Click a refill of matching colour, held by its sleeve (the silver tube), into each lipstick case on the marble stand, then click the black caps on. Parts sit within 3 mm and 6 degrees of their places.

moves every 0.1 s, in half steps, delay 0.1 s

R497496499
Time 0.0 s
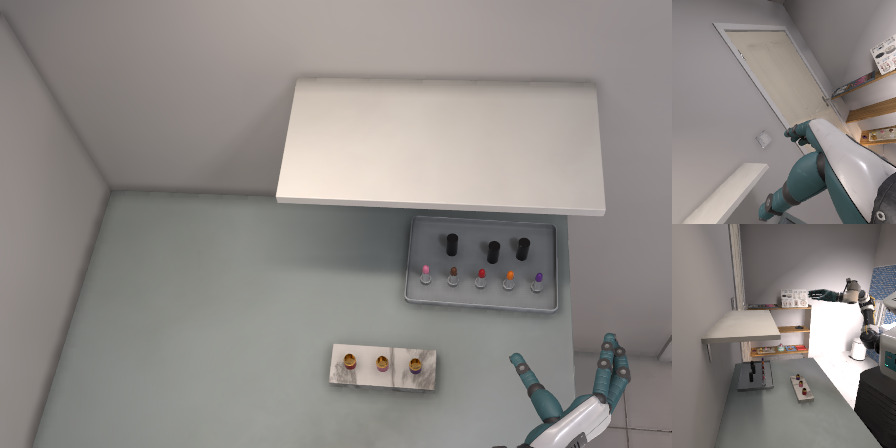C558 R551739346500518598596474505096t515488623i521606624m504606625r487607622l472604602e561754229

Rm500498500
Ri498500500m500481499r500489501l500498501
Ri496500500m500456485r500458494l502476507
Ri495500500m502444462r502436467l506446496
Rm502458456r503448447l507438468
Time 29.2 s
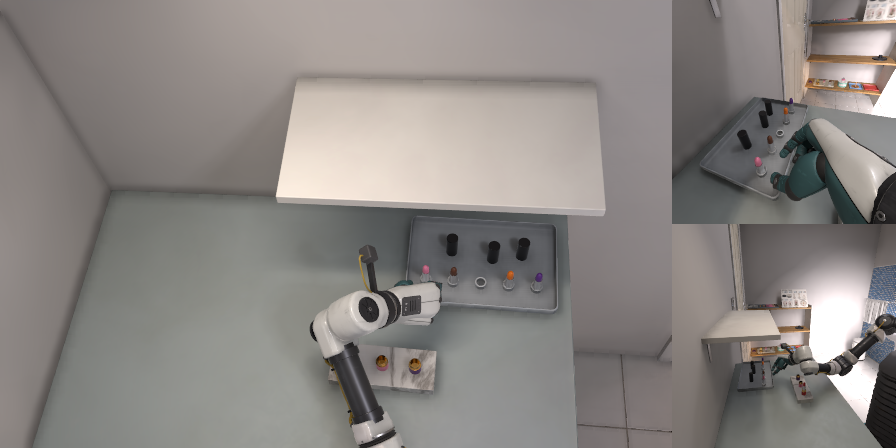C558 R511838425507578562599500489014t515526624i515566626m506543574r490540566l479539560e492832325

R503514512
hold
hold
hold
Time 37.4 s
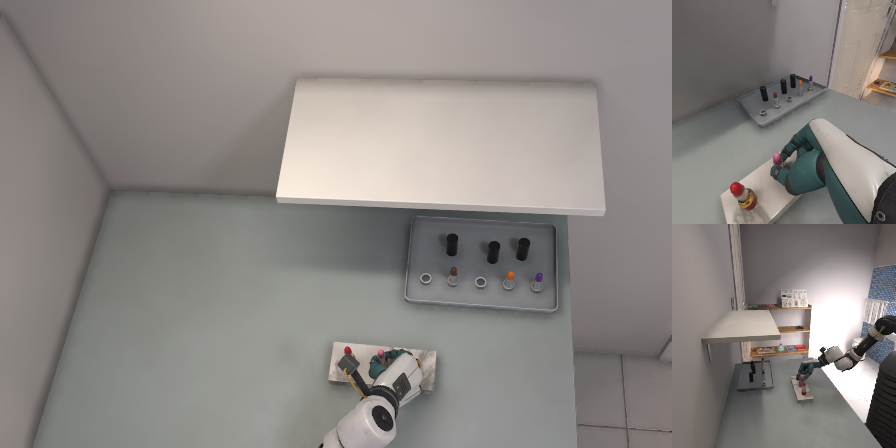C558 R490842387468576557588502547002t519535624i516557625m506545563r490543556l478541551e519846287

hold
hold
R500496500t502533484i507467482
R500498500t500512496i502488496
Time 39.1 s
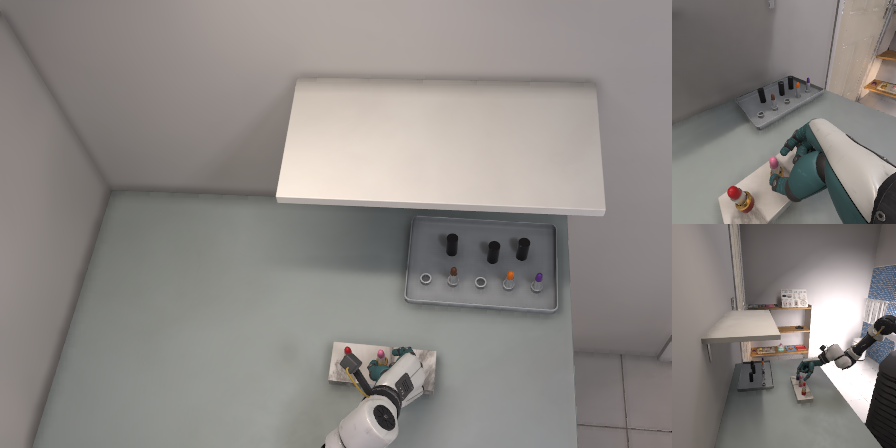C558 R493838386469575558589502545017t515524625i515570625m507542573r490541565l479540559e525842288

R580460506504530500500t500505499i500496499m500501501
R594472524506536500500t501518495i502483495m500501499r500500498l500500499
R600484537506538500500t500508499i500493499m500501501r499500500l500499500
R601492545504538498500t502519494i503483494m500501498r500500498l500500498
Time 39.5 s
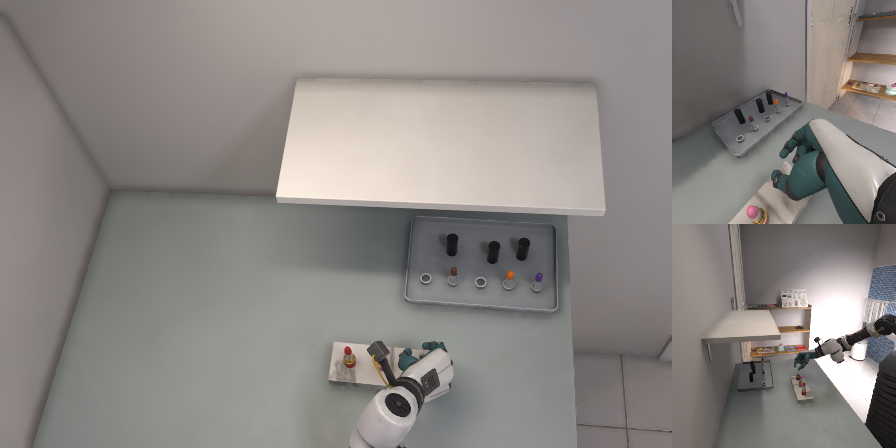C558 R512833390483573566597501524000t516536622i516558623m507543573r490540565l479539559e546820294

R600498547504538498500t499491503i498509503m500500502r500500501l500500501
R601504549504536500500
R599508550504532500500i498512504
R600510552504530498500
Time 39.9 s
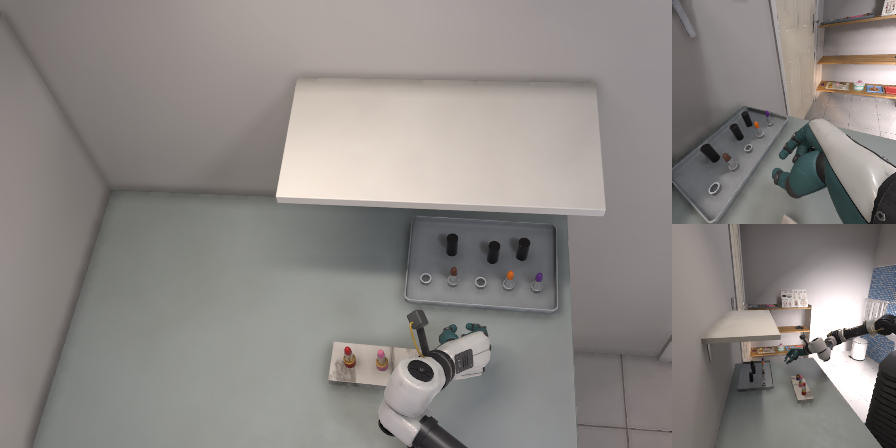C558 R532834400499572570600500501011t515529624i515566625m507543574r490540566l479539559e549813299

R598512553504526498500t500498500i500501500
R598516554504524498500
R596518553504518498500
R593522552504516498500
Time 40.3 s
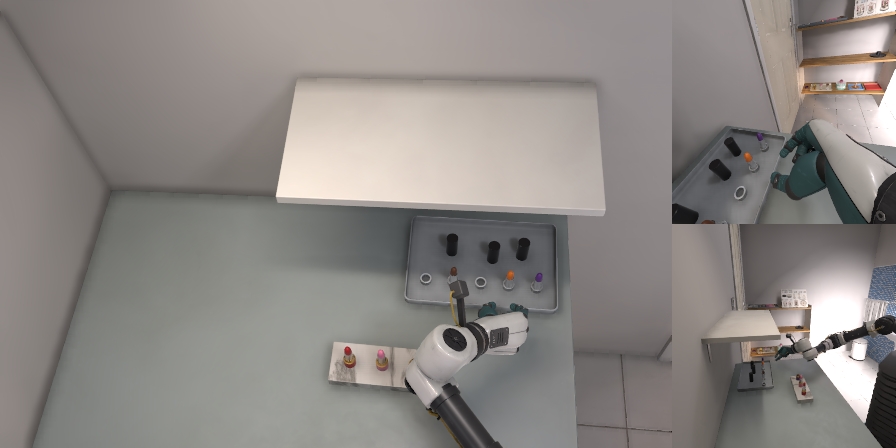C558 R552838411511570570599500485013t515527624i515567625m507543575r490540566l479539560e542819304

R581522549504510498500
R563522541502508499500
R537516526
R515508511
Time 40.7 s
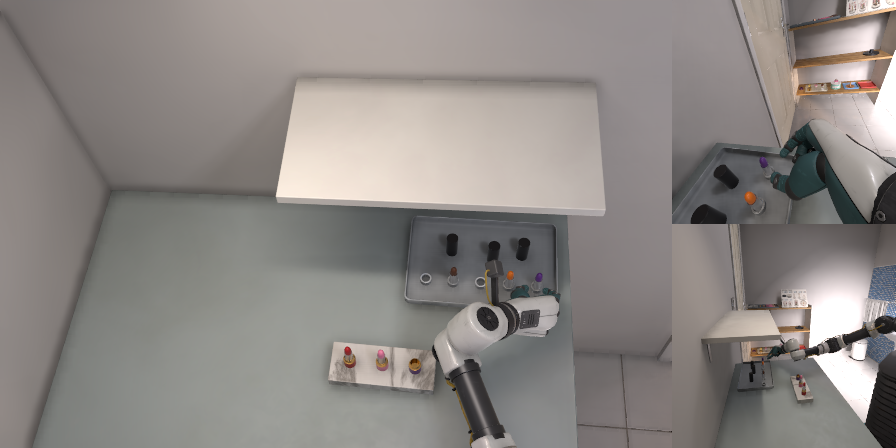C558 R565842419515570570598500479013t515527624i515567625m507543575r490540566l479539560e535822311

hold
hold
hold
R502514514
R505530533t500502500i500499500
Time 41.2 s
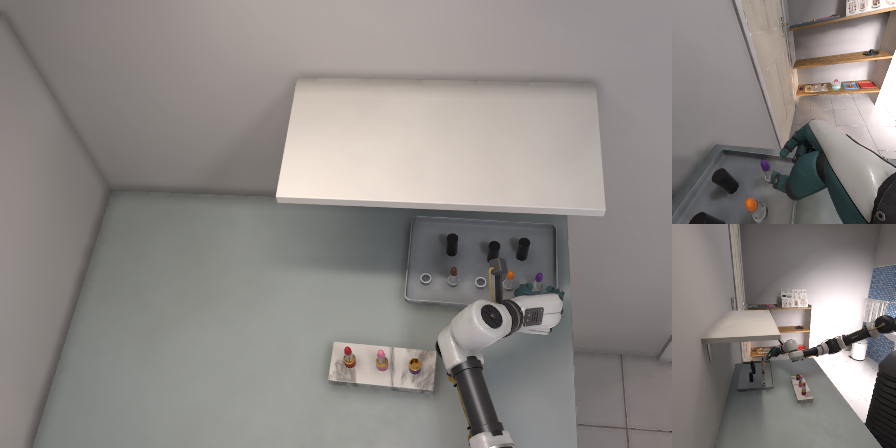C558 R566843420515570570598500479013t515527624i515567625m507543575r490540566l479539560e533822312

R505536539t501506499i501495499m500500499r500500499l500500499
R504528531t500501500i500499500r500500501l501500500
R502514514r500500501
Rm499500500r500500501l500500501
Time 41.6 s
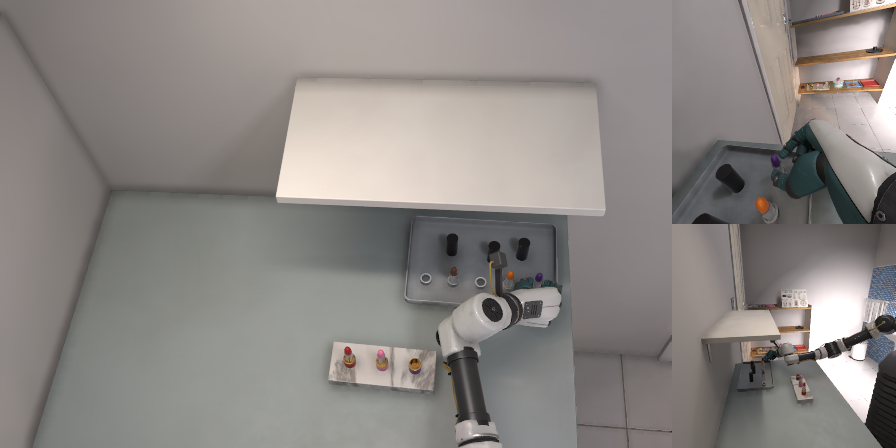C558 R567850427515570570598500479009t515530624i516564625m507543574r490540566l479539559e523824319

Rt500499500
Rt500505500i500495500
hold
Rt500505500i500495500
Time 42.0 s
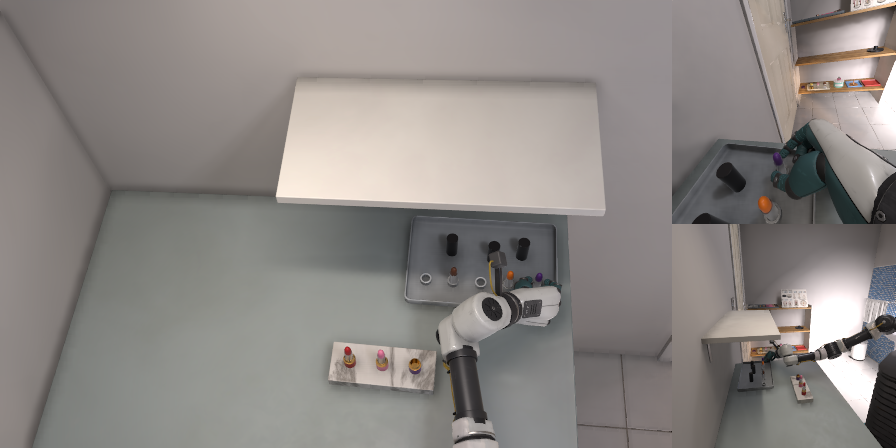C558 R567850427515570570598500479008t515530624i515563626m506543574r490540567l478539560e523824319

Rt500505500i501495500
Rt500501500i500498500
Rt500505498i501494498m500500499r500500499l501500499
Rt501509496i501490496m501500497r500500497l501500497
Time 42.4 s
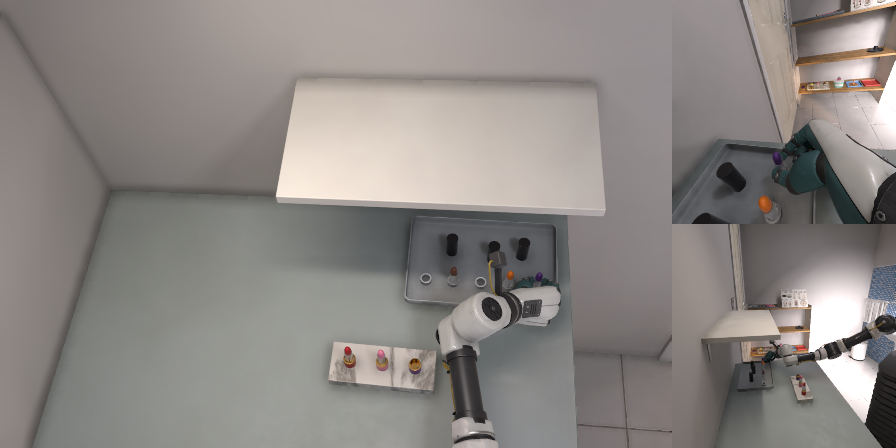C558 R567850427515570570598500479004t515533625i516560626m506543574r490540567l478539560e523824319

Rt501512496i502489496
Rm500500497r500500497l501500497
Rm500500497r500500497l500500497
Rm500500497r500500497
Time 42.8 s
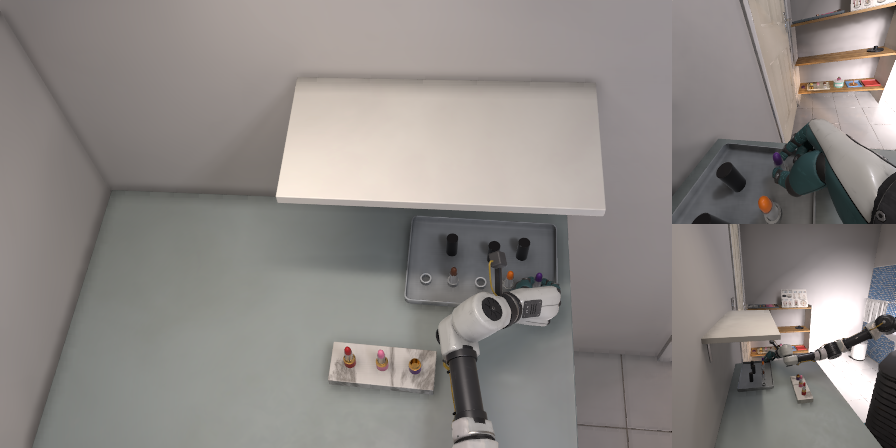C558 R567850427515570570598500479003t515534624i516559625m506543570r490540563l479539557e523824319

Rm500500497r500500497l500500498
Rm500500497r500500497l500501498
hold
Rm500500497r500501497l500501498
hold
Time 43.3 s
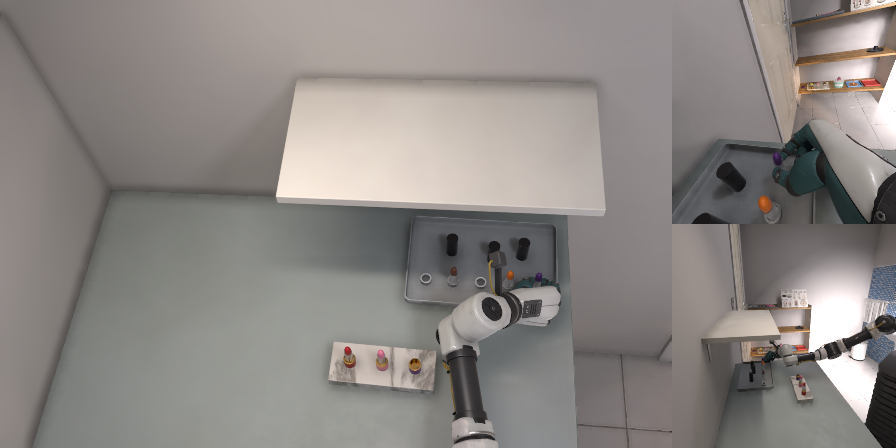C558 R567850427515570570598500479003t515534624i516559625m507544565r491541558l479541552e523824319

R500494496
Rt502511497m500501498r499501499l500501499
hold
hold
R496474495r500501499
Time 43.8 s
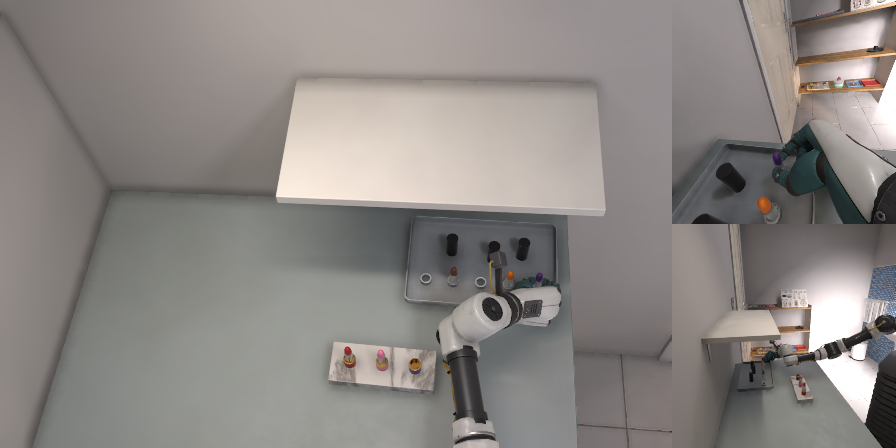C558 R567850427515570570598500479003t515534624i516559625m507545563r490542557l478542552e524824319

R492452490500498500500
R470434476500494500500
R443436457500490500500
R417444441500488500500
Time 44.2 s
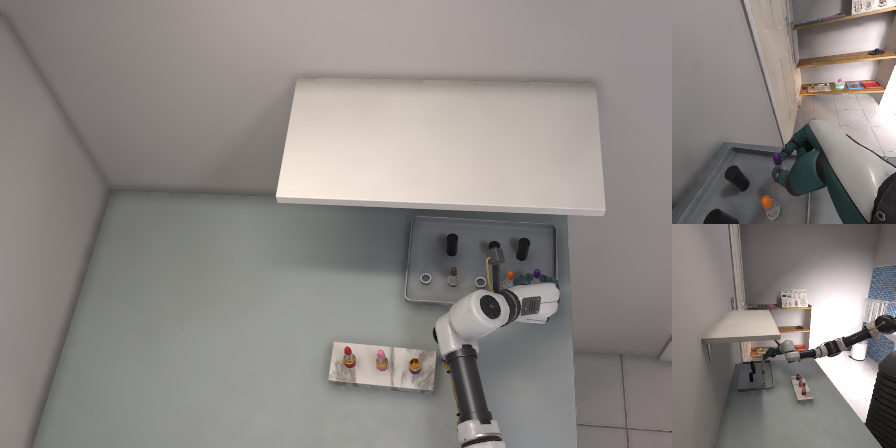C558 R562840423513569571598500482003t516534624i516559625m507545563r490542556l478542551e531823314

R403454434500484500500
R398466432500482500500
R395472431500482500500
R393478430500482500500
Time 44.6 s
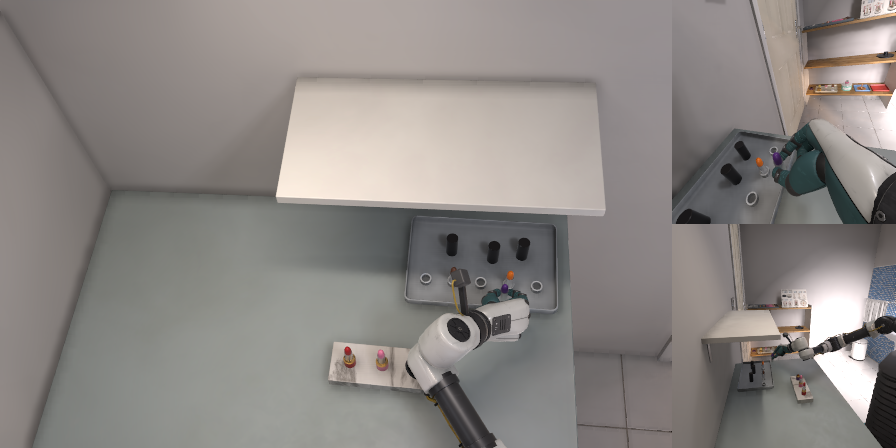C558 R543833410506569572600499493003t516534624i516559625m507545563r490542556l478542551e541820304

R395482431499482503500
R394488432499482503500
R393490430498482501500
R394498432500482500500
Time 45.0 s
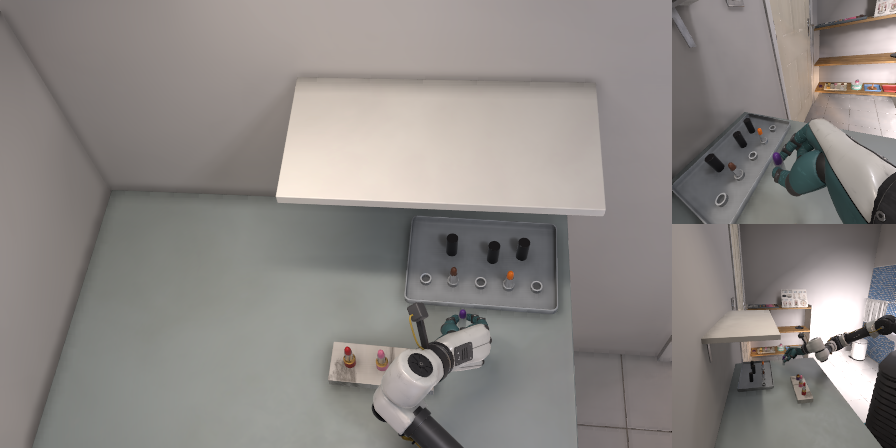C558 R522831397497570572600500505003t516534624i516559625m507545563r490542556l478542551e540825298

R401504435500484500500
R419516445500488500500
R442520459500492500500
R471516477
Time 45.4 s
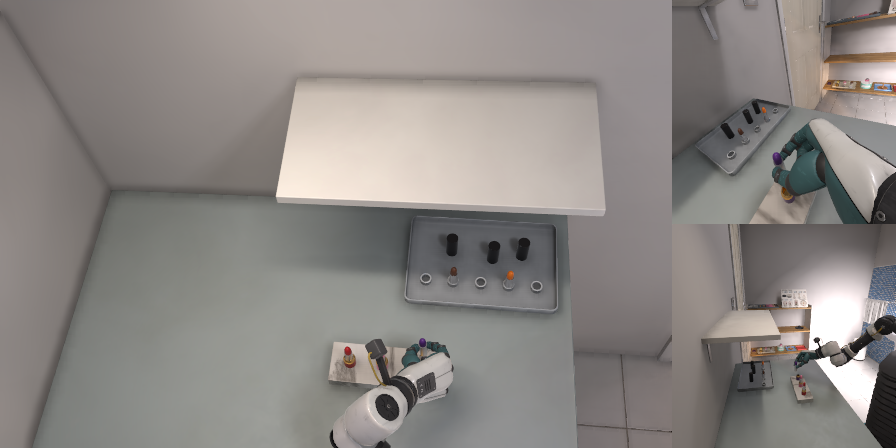C558 R506834386491570571599500513003t516534624i516559625m507545563r490542556l478542551e522843291

hold
hold
hold
R497496499
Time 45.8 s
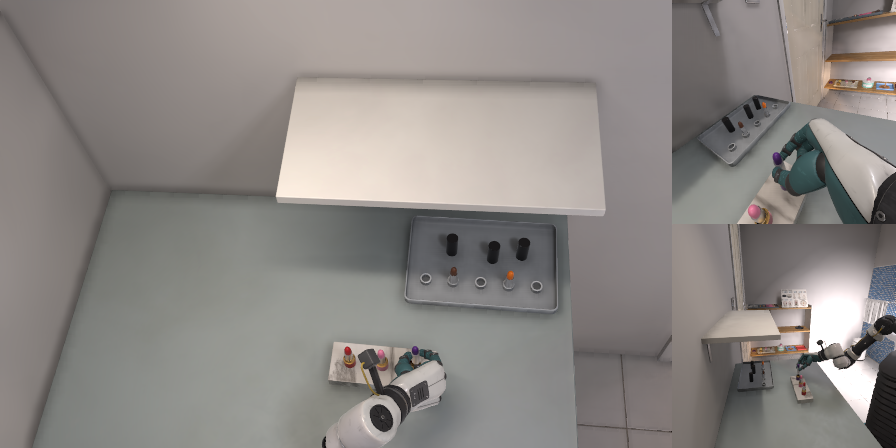C558 R505835385490570571599500514003t516534624i516559625m507545563r490542556l478542551e521844290

R497498497501500502500
R497502497500500504500
R498506496
R499508498
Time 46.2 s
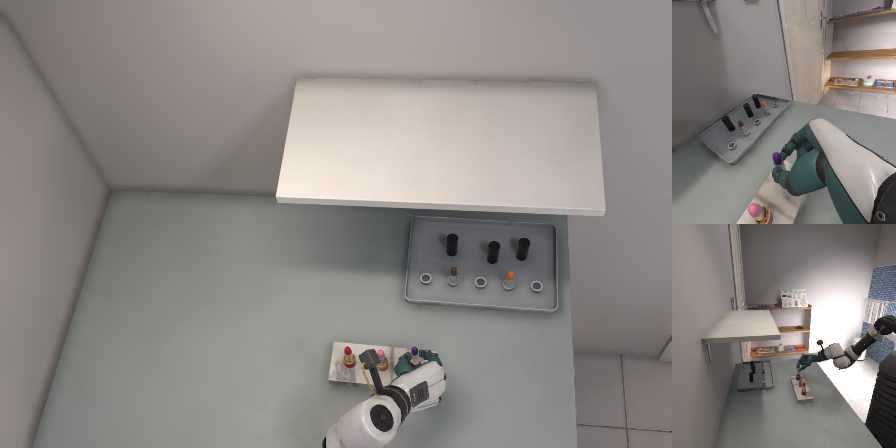C558 R505836385489570571599502514003t516534624i516559625m507545563r490542556l478542551e522844289

R499508498
R497504499
R497504499
R497504499
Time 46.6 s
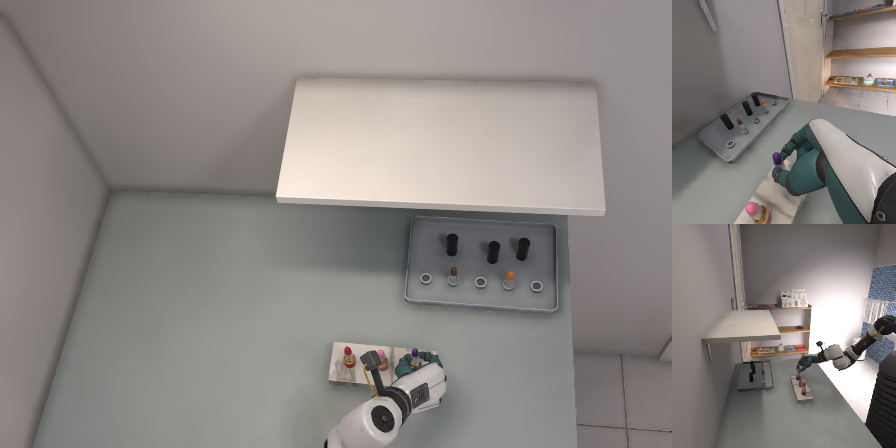C558 R505838385489570571599502514003t516534624i516559625m507545563r490542556l478542551e521844288

R499504498
R499502498
hold
hold
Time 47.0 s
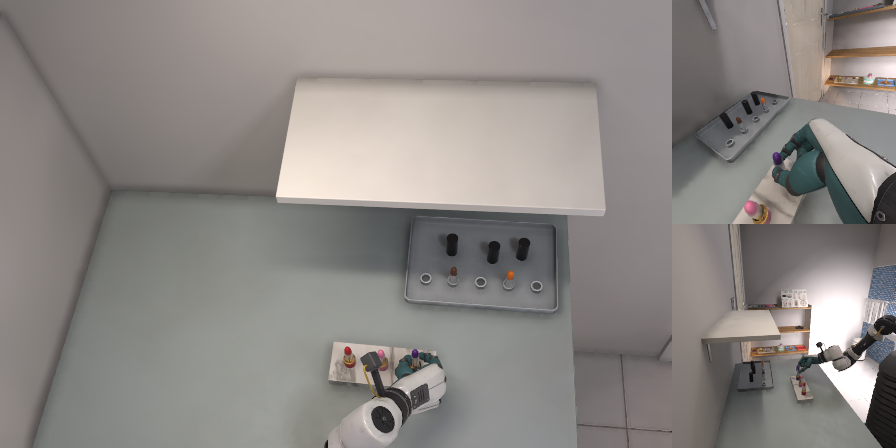C558 R505839385489570571599502514003t516534624i516559625m507545563r490542556l478542551e521844288

Rt503511497i501490497r500501500
hold
hold
hold
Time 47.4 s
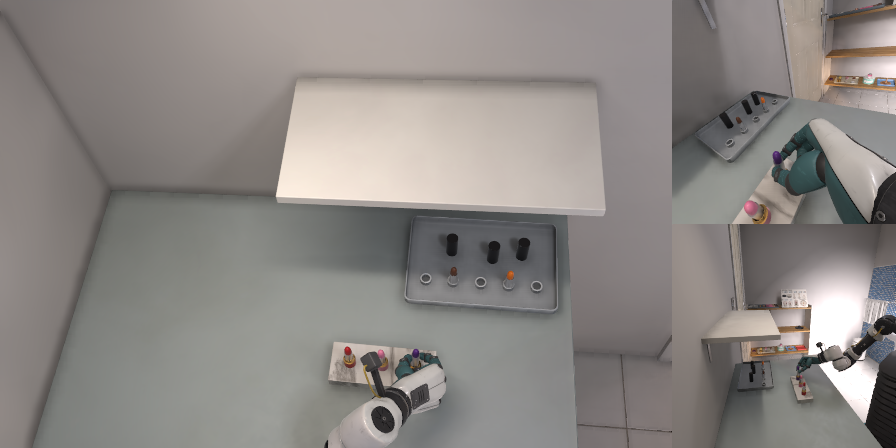C558 R505839385489570571599502514003t517535624i516560625m507545563r490543556l478542551e521844288

hold
R497498499
hold
hold
Rt501510497
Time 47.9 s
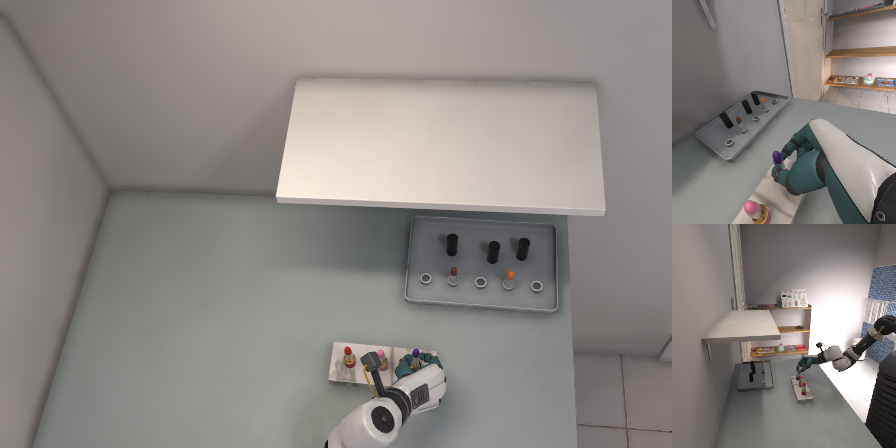C558 R505839385489570571599502514003t517535624i516560626m507545563r490543556l478542551e521845288

hold
hold
R497510497t502520492i504479491m500500501r500500501
R497522497t504534483i507466481l500500501
